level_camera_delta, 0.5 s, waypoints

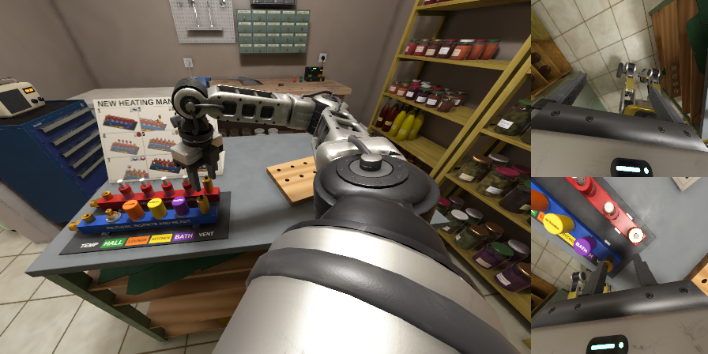R -162 298 362, -11 99 5, 47 0 88, 47. L -359 110 -195, 0 100 0, 47 0 88, 110. Base. Head -62 38. Camera 428, 0 62 78, 100 0 0

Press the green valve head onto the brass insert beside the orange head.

R690512555498491494500 L500500500500500500500 B500500500
